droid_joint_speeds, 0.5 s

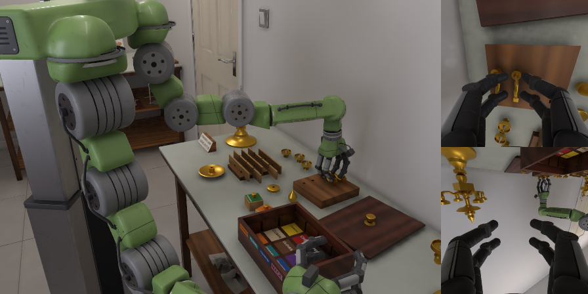R joints 40 10 13 81 134 -122 -125, 544 -260 1004, 52 85 0, -85 52 0, 54, tips 18 -35 146, 18 35 147, -18 35 147, -18 -34 147. L joints 14 22 55 15 29 -103 53, 635 351 847, 11 8 -99, -82 -56 -13, 21, tips 19 19 146, 18 -18 146, -18 -19 146, -18 18 147. Torso joints 691. Base. Camera 406 -842 1495, -12 90 -42, 99 12 -2

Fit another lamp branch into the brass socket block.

[0.00, 0.00, 0.00, 0.00, 0.00, 0.00, 0.00, 0.57, 0.000, 0.000, 0.000, 0.000, 0.000, 0.000, 0.000, 0.000, 0.000, 0.000, 0.000, 0.000, 0.00, 0.03, -0.10, 0.00, -0.04, 0.09, -0.04, 0.82, 0.000, -0.002, -0.001, 0.000, -0.009, 0.002, 0.000, -0.001, 0.001, 0.000, 0.006, 0.002, 0.000, 0.000, 0.000, 0.000]
